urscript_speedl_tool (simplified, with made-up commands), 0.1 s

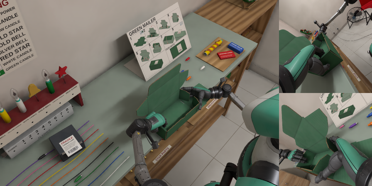R 243 1091 865, -70 8 -71, -71 2 70, 96, tips 15 -28 114, 21 123 113, 4 120 116, -13 119 114, -27 111 97. L 91 1092 701, 12 95 28, -76 26 -59, 14, tips 15 -32 123, 22 -62 125, 5 -61 125, -10 -43 56, -22 -42 51. Base. Camera 1142, 0 76 64, 100 0 0

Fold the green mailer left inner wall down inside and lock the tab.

right: speedl(in_tool([0.000, 0.000, 0.000, 0.00, 0.00, 0.00]), a=5)
right: rq_move(0)
right: set_thumb([0.000, 0.000, 0.000])
right: set_index([0.000, 0.000, 0.000])
right: set_middle([0.000, 0.000, 0.000])
right: set_ring([0.000, 0.000, 0.000])
right: set_little([0.000, 0.000, 0.000])
left: speedl(in_tool([0.001, -0.005, 0.000, 0.32, 0.05, 0.03]), a=5)
left: rq_move(254)
left: set_thumb([0.000, 0.000, 0.000])
left: set_index([0.000, 0.000, 0.000])
left: set_middle([0.000, 0.000, 0.000])
left: set_ring([0.000, 0.000, 0.000])
left: set_little([0.000, 0.000, 0.000])
set_base([0.000, 0.000, 0.00])
